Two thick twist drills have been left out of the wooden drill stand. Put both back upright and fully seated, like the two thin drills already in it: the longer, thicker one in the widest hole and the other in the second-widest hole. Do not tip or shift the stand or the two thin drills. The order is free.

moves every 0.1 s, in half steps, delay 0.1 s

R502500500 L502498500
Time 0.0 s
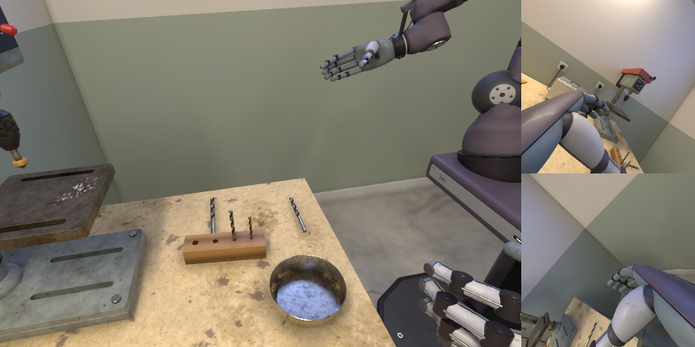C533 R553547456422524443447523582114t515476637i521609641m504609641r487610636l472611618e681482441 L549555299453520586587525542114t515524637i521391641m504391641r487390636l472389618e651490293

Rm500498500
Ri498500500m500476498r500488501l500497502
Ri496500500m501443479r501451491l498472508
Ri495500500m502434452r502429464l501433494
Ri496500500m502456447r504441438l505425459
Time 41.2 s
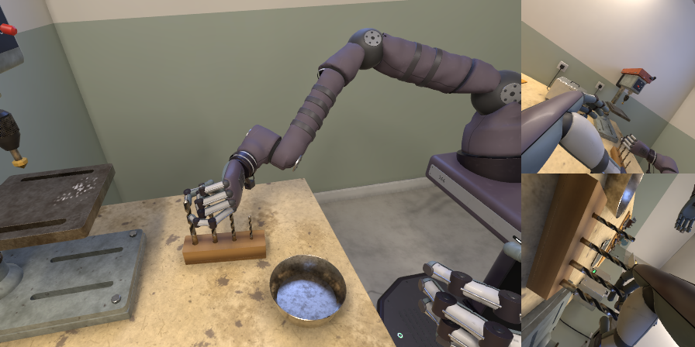C533 R457593366408515463538504408014t515520622i515564623m507535580r491532570l478531563e567536455 L548555299453520586588525542114t515524637i521391641m504391641r487390636l472389618e651490293

R533442516504500493500
R547414519505500487500
R554394523508500481500
R560388524509500479500
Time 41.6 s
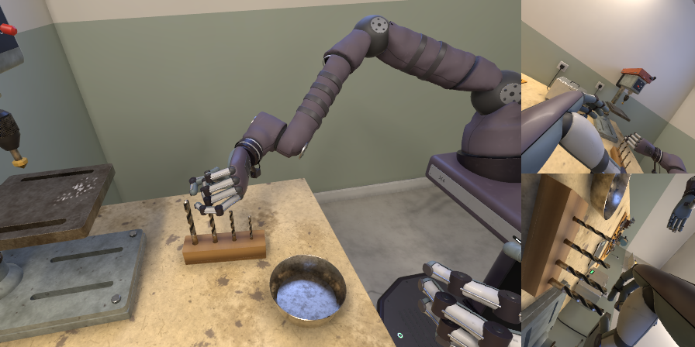C533 R461585368409519463539505408014t515520622i515564623m507535580r491532570l478531563e571528458 L548555299453520586588525541114t515524637i521391641m504391641r487390636l472389618e651490293

R564390525509500477500
R570394526510500476500
R578406528511500472500
R584424529511500468500
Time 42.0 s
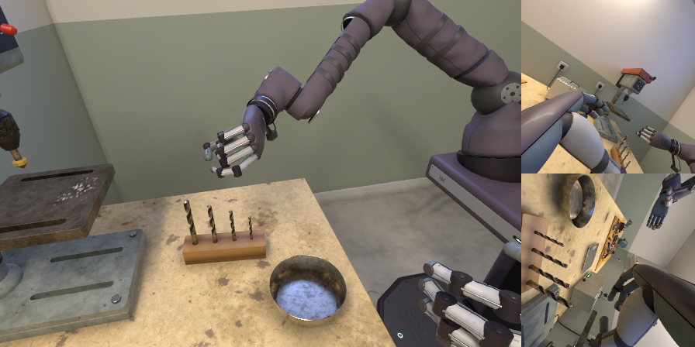C533 R472567373412532464539505408014t515520622i515564623m507535580r491532570l478531563e583510461 L548555299453520586588525541114t515524637i521391641m504391641r487390636l472389618e651490293

R574460527511500468500
R557492521511500470500
R534514514510500476500
R517522508508500481500
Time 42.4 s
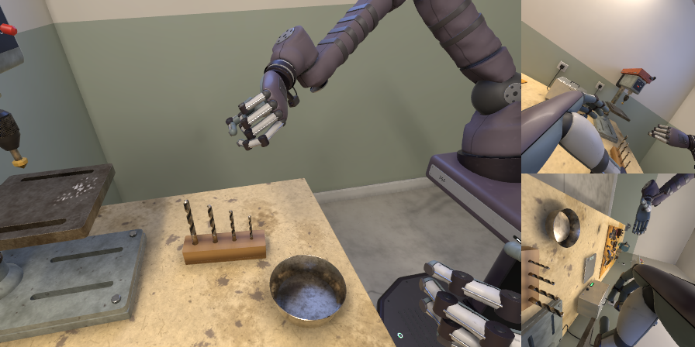C533 R484559377419549467540504408014t515520622i515564623m507535580r491532570l478531563e594498460 L549555299453520586588525541114t515524637i521391641m504391641r487390636l472389618e651490293

R507516504505500489500
R505510503
hold
hold
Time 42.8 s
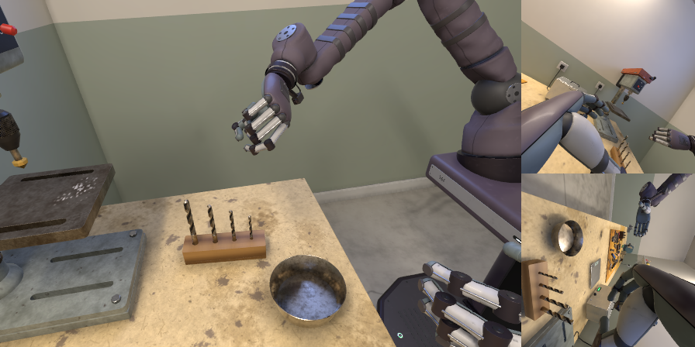C533 R486563378423557469540504408014t515520622i515564623m507535580r491532570l478531563e594497458 L548555299453520586588525542114t515524637i521391641m504391641r487390636l472389618e651490293

hold
hold
hold
hold
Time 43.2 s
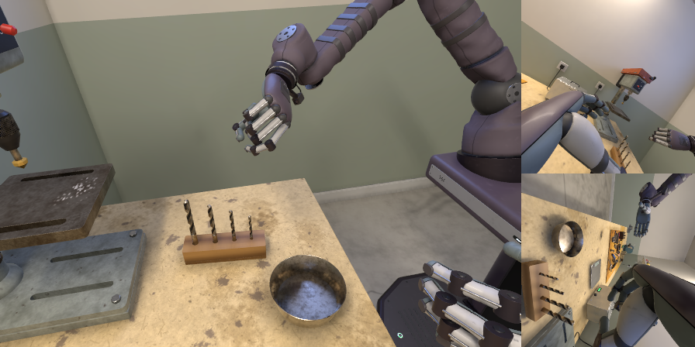C533 R487563378424557469540504408014t515520622i515564623m507535580r491532570l478531563e594497458 L548555299453520586588525542114t515524637i521391641m504391641r487390636l472389618e651490293

hold
hold
hold
hold
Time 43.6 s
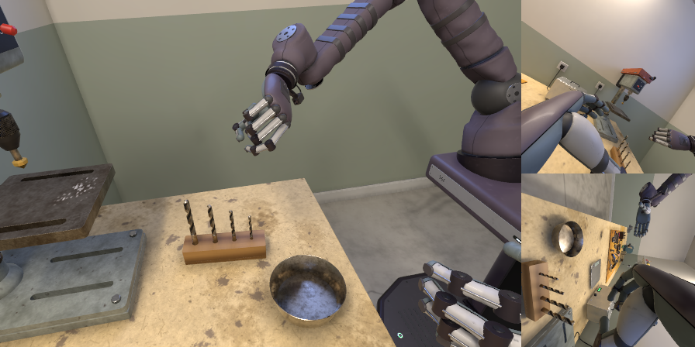C533 R487563378424557469540504408014t515520622i515564623m507535580r491532570l478531563e594497458 L548555299453520586588525542114t515524637i521391641m504391641r487390636l472389618e651490293

done
